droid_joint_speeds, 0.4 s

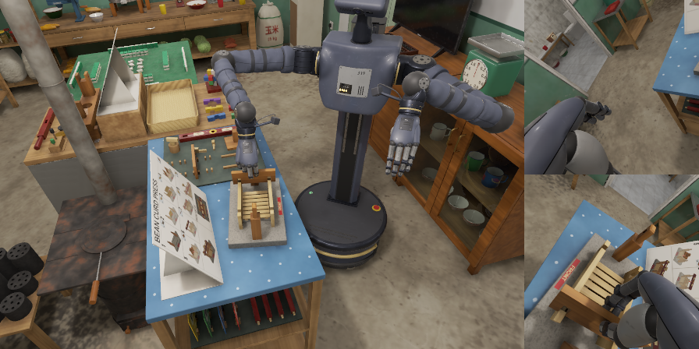R joints 103 55 -110 101 85 -57 24, 555 -253 151, -19 -10 -98, 90 39 -22, 7, tips 15 35 125, 24 57 126, 6 58 125, -10 43 56, -22 42 51. L joints 82 50 -58 118 64 -98 58, 520 200 297, 0 0 -100, -100 0 0, 96, tips 15 12 123, 21 -106 124, 4 -106 125, -13 -107 122, -28 -104 102. Torso joints 658. Base. Camera 1402 176 957, -68 -32 -65, -38 92 -5

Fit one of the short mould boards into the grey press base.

[-0.02, 0.03, -0.01, 0.04, -0.03, 0.01, 0.02, 1.00, 0.000, 0.000, 0.000, 0.000, 0.000, 0.000, 0.000, 0.000, 0.000, 0.000, 0.000, 0.000, 0.000, 0.000, 0.000, 0.00, 0.00, 0.00, 0.00, 0.00, 0.00, 0.00, 0.00, 0.000, 0.000, 0.000, 0.000, 0.000, 0.000, 0.000, 0.000, 0.000, 0.000, 0.000, 0.000, 0.000, 0.000, 0.000, 0.000, 0.000, 0.000, 0.000]
